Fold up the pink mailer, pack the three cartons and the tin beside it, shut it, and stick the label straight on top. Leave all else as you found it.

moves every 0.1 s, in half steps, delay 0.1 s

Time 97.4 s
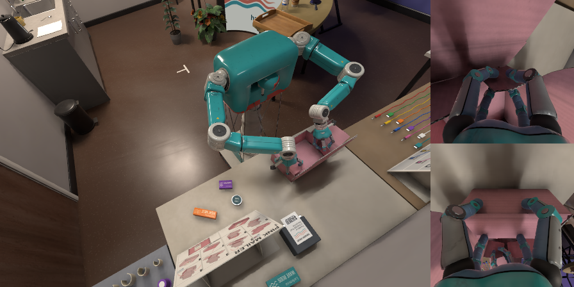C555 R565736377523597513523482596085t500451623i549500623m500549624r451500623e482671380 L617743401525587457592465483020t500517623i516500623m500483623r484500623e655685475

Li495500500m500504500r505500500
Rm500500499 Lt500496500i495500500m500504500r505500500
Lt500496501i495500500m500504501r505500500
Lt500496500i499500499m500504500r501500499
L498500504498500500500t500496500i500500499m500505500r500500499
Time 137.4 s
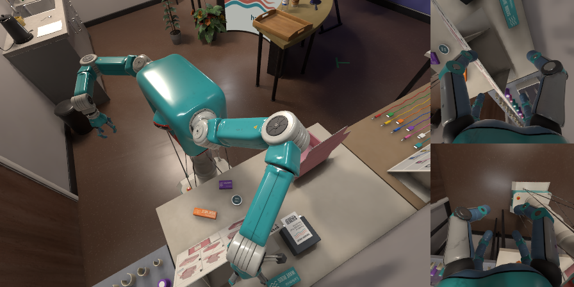C555 R330699425500600500599500485057t500465623i535500623m500535623r465500623e317647496 L503676263501600497572497430104t500559623i559500623m500441623r441500623e531605329

L604510475498482500500
L602518479498482500500
L593534491498482500500
L580554504498482498500
L558576508498482498500
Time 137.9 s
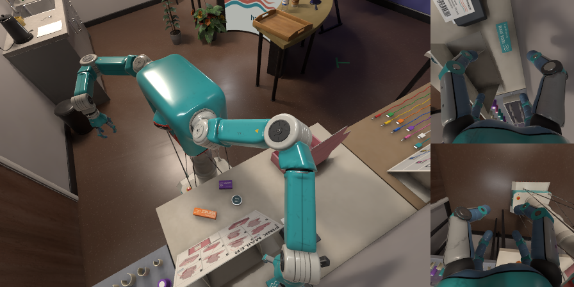C555 R330699425500600500599500485057t500465623i535500623m500535623r465500623e317647496 L530683258501600496583497444104t500559623i559500623m500441623r441500623e533608330

L535592509498482500500
L516602505500482500500
L506604502500482500500
L502600500498482500500
L500594500498484500500
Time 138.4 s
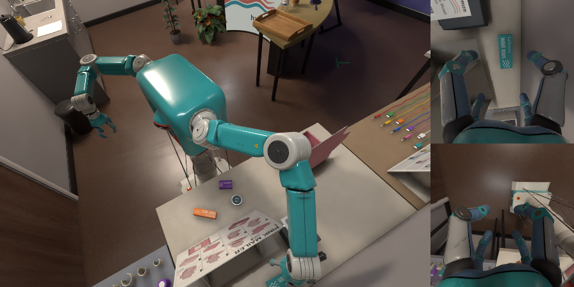C555 R330699425500600500599500485057t500465623i535500623m500535623r465500623e317647496 L537710260502600496591496459104t500559623i559500623m500441623r441500623e532614322

L498578502498490500500
L500556500
L502528500
hold
hold
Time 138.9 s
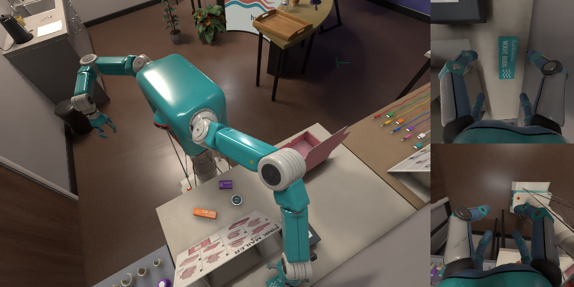C555 R330699425500600500599500485057t500465623i535500623m500535623r465500623e317647496 L537726260503600495593496464104t500559623i559500623m500441623r441500623e527621313

hold
hold
hold
L502498504
hold
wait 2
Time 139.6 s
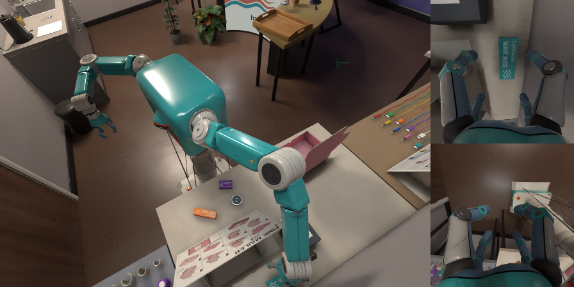C555 R330699425500600500599500485057t500465623i535500623m500535623r465500623e317647496 L537726260503600495593496464104t500559623i559500623m500441623r441500623e528621313

L497522490500502500500
L493546481500506500500
L498558478
L503556482
L505546490
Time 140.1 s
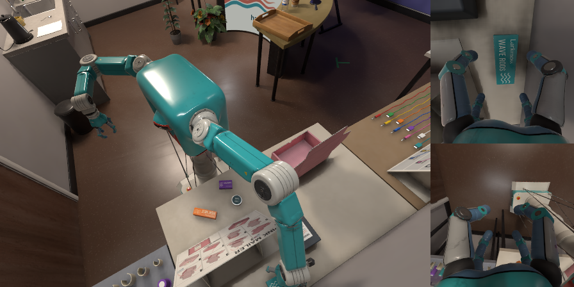C555 R330699425500600500599500485057t500465623i535500623m500535623r465500623e317647496 L537736257502600495592496462104t500559623i559500623m500441623r441500623e523627306

L504538494
L504530498
L504518502
hold
hold
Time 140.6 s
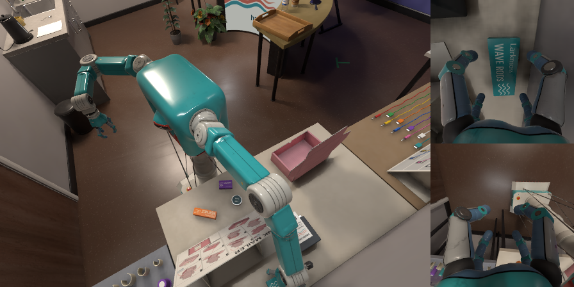C555 R330699425500600500599500485057t500465623i535500623m500535623r465500623e317647496 L538745256502600495592496462104t500559623i559500623m500441623r441500623e519635301

hold
L500514498t500495500i495500500m500505500r505500500
L498530496
L500536498i495500500m500505500r505500500
L500530498t500498500i495500500m500505500r505500500
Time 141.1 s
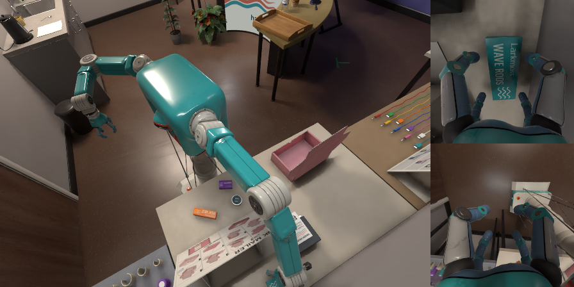C555 R330699425500600500599500485057t500465623i535500623m500535623r465500623e317647496 L537749255502600495592496462096t500555623i555500623m500445623r445500623e519639301

L500520500i495500500m500505500r505500500
L500512500t500498500i495500500m500505500r505500500
L500506500t500497500i495500500m500505500r505500500
Lt500496500i495500500m500505500r505500500
Lt500496500i494500500m500505500r505500500
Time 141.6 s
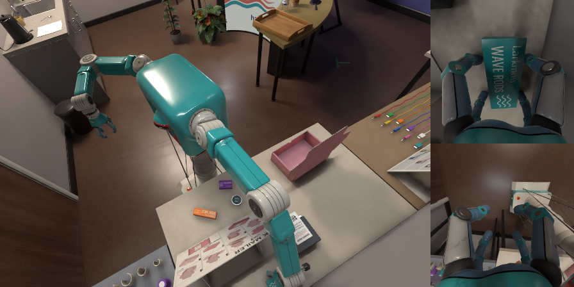C555 R330699425500600500599500485057t500465623i535500623m500535623r465500623e317647496 L537753255502600495592496462087t500552623i550500623m500451623r451500623e519644300

L500502500t500496500m500505500r505500500
Lt500497500i494500500m500505500r505500500
Lt500497500i494500500m500505500r505500500
Lt500497500m500501500r501500500
Lt500495500i499500500r499500500
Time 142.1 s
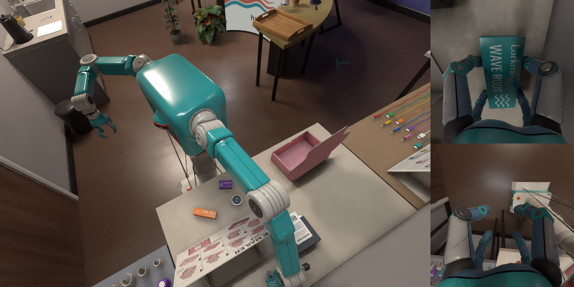C555 R330699425500600500599500485057t500465623i535500623m500535623r465500623e317647496 L537753255502600496592496462079t500547623i545500623m500454623r456500623e519644300

Lt500495500
Lt500499500i498500500m500502500r502500500
Lt500495500i489500500m500511500r511500499
L500490502t500489498i481500497m500519497r519500497
L500478504t500485497i476500496m500524496r522500495e511480509
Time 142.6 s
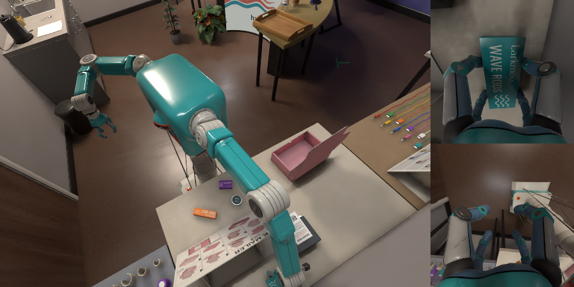C555 R330699425500600500599500485057t500465623i535500623m500535623r465500623e317647496 L537753255502600496592496462075t500544623i544500623m500456623r457500623e519644300

L500460504i479500496m500521496
L500446506
L496430506
L495416510
L495404514
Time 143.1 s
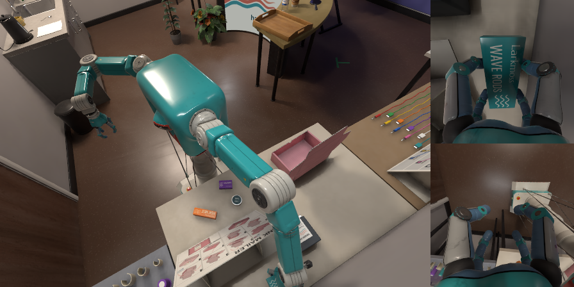C555 R330699425500600500599500485057t500465623i535500623m500535623r465500623e317647496 L536740256503600495592496462071t500542623i542500623m500457623r459500623e521633303

L495400516
L495400512502500500500
L495400510504500502500
L498398506e509448543
L500398502502500502500e515458545
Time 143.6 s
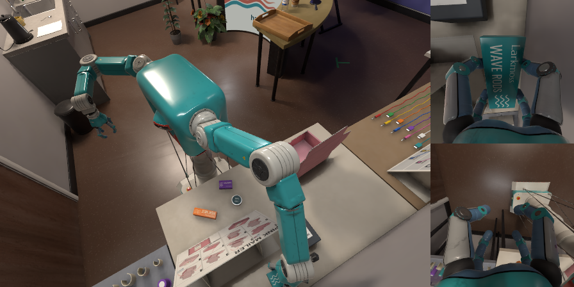C555 R330699425500600500599500485057t500465623i535500623m500535623r465500623e317647495 L535713259502600496592497462071t500542623i542500623m500457623r459500623e521612313

L502400500504500502500e515466543
L498400500e511470537
L482404495
L469410492504500502500
L461424487
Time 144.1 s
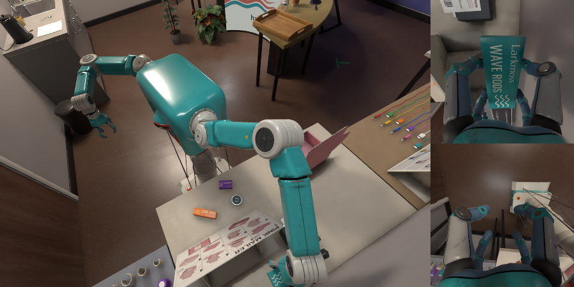C555 R330699425500600500599500485057t500465623i535500623m500535623r465500623e317646496 L532686258501600498592498462071t500542623i542500623m500457623r459500623e524602324

L463444487
L478468492502500500500
hold
hold
hold
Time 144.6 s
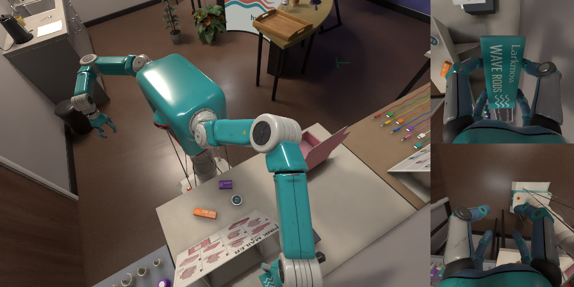C555 R330699425500600500599500485057t500465623i535500623m500535623r465500623e317646496 L526676256500600500592500462071t500542623i542500623m500457623r459500623e523600325

hold
Le516512505
Le526520508
Le524522506
Le522520506
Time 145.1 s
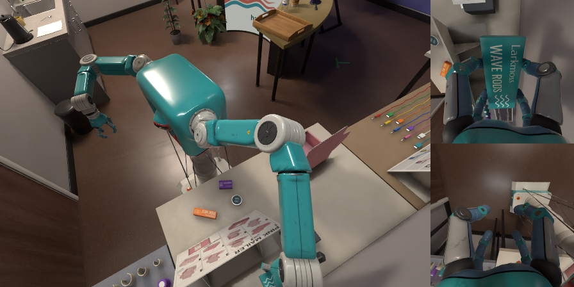C555 R330699425500600500599500485057t500465623i535500623m500535623r465500623e317647496 L526676256500600500592500462071t500542623i542500623m500457623r459500623e526602326

Le522522506
Le520522503
Le520524503
Lm501521496r519500496e520524503
L500498502e518524503
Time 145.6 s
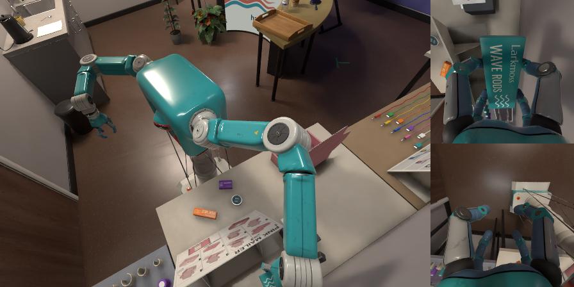C555 R330699425500600500599500485057t500465623i535500623m500535623r465500623e317647495 L526676256500600500592500462071t500542623i542500623m500457623r459500623e531608327

Lm501521496
Lm501520496
Lm501520496
Lm501520496
Lm501520496
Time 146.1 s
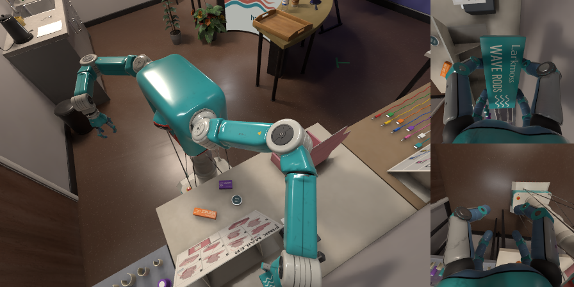C555 R330699425500600500599500485057t500465623i535500623m500535623r465500623e317647495 L526676256500600500592500462071t500542623i542500623m500458623r459500623e534611328

L500498500m501520496
L477496506m501520496
L449492512m501520496
L422490521m501520496
L402490525500500502500m502520496
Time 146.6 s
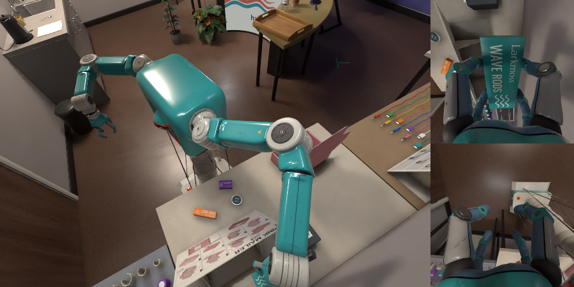C555 R330699425500600500599500485057t500465623i535500623m500535623r465500623e317647495 L518676258501600500592499462071t500542623i542500623m500458623r459500623e534611328

L394490530m502520496
L391490534m502520496
L395492543m502520496
L400496551m502520496
L404498559t500487498m502520496
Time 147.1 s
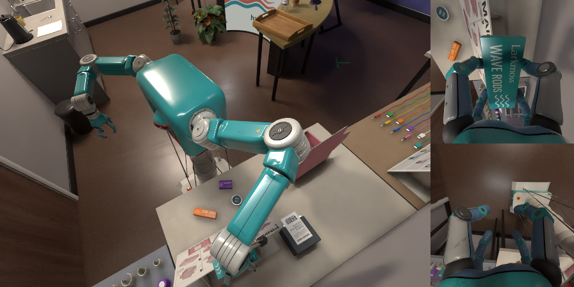C555 R330699425500600500599500485057t500465623i535500623m500535623r465500623e317647495 L489674267500600499592499462071t500542623i542500623m500458623r459500623e532609326

L407500564m502520496
L409500564m502520496
L409500566m502520496
L407500566502500502500m502520496
L407502566m502521496
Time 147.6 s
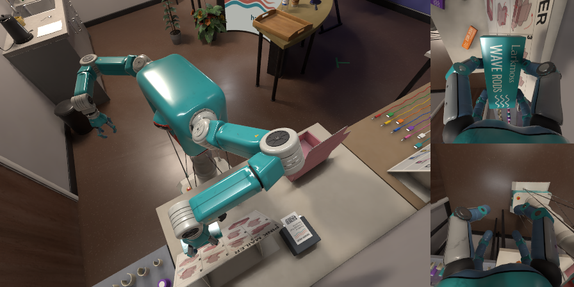C555 R330699425500600500599500485057t500465623i535500623m500535623r465500623e317647495 L463675285500600499592499462071t500542623i542500623m500458623r459500623e528611320

L409502566m502521496
L409504566m502520496
L411510568m502520496
L413516570m502520496e413552430
L417524572m502520496
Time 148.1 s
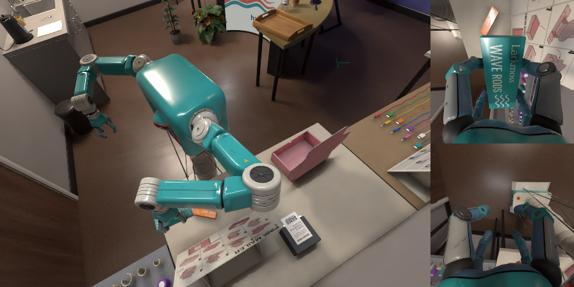C555 R330699425500600500599500485057t500465623i535500623m500535623r465500623e317647495 L438677303500600500592500462071t500542623i542500623m500458623r459500623e513622302

L421528573m502520496
L422532575m502520496
L420532575m502520496
L420530575m502521496
L423530573m502521496
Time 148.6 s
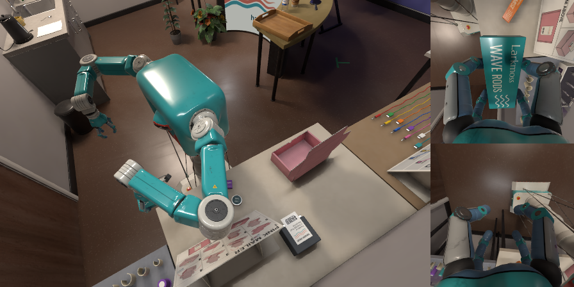C555 R330699425500600500599500485057t500465623i535500623m500535623r465500623e317646496 L416686323500600499592500462071t500542623i542500623m500458623r459500623e482636288

L433526563m502520496
L448520550m502520496
L472510530m502520496
L491502511m502521496
Lm502521496
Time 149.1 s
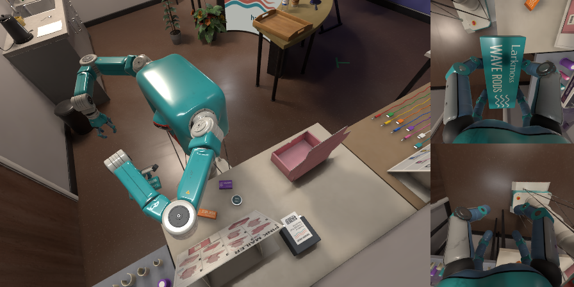C555 R330699425500600500599500485057t500465623i535500623m500535623r465500623e317646495 L401692335500600499592500462071t500542623i542500623m500458623r459500623e457645289

Lm502521496
Lm502520496
Lm502520496
Lm502520496
Lm502521496
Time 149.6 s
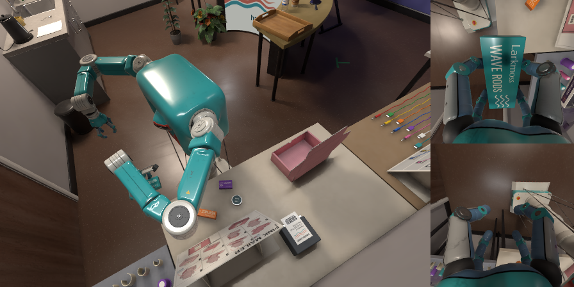C555 R330699425500600500599500485057t500465623i535500623m500535623r465500623e317646495 L401692335499600500592500462071t500542623i542500623m500458623r459500623e457645289

Lm503521496
Lm503521496
Lm503520496
Lm503520496
L502496500m503521496 B499499500
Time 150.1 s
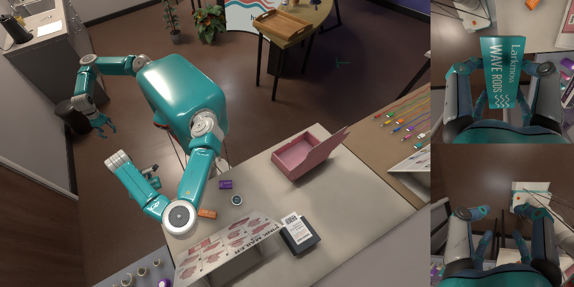C555 R330699425500600500599500485057t500465623i535500623m500535623r465500623e317646495 L402692335499600500592500462071t500542623i542500623m500458623r459500623e457645289

Lm503521496 B494499501
Lm503521496 B486499503
Lm503521496 B478500501
Lm503521496 B470501499
Lm503521496 B462501501
